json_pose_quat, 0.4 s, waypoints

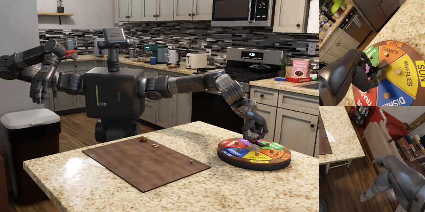R 411 -155 193, 0 0 -100, 100 0 0, 96, tips 15 -12 123, 21 106 124, 4 106 125, -13 107 122, -28 104 102. L 386 695 64, 0 0 -100, 54 -84 0, 12, tips 17 -27 107, 18 -64 109, 6 -45 63, -10 -42 56, -22 -42 51. Base. Camera 1620 566 484, -95 -19 -23, -20 98 1
{"right": {"position": [0.411, -0.155, 0.193], "rotation": [0.000, 0.707, 0.707, -0.003], "gripper": 0.096, "thumb": [0.015, -0.012, 0.123], "index": [0.021, 0.106, 0.124], "middle": [0.004, 0.106, 0.125], "ring": [-0.013, 0.107, 0.122], "little": [-0.028, 0.104, 0.102]}, "left": {"position": [0.386, 0.695, 0.064], "rotation": [0.000, 0.959, 0.283, -0.002], "gripper": 0.012, "thumb": [0.017, -0.027, 0.107], "index": [0.018, -0.064, 0.109], "middle": [0.006, -0.045, 0.063], "ring": [-0.010, -0.042, 0.056], "little": [-0.022, -0.042, 0.051]}, "base": [0.000, 0.000, 0.000]}

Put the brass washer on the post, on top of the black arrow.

{"left": {"position": [0.386, 0.695, 0.079], "gripper": 0.022, "thumb": [0.016, -0.019, 0.107], "index": [0.017, -0.073, 0.107], "middle": [0.006, -0.044, 0.068], "ring": [-0.010, -0.042, 0.059], "little": [-0.022, -0.040, 0.054]}}
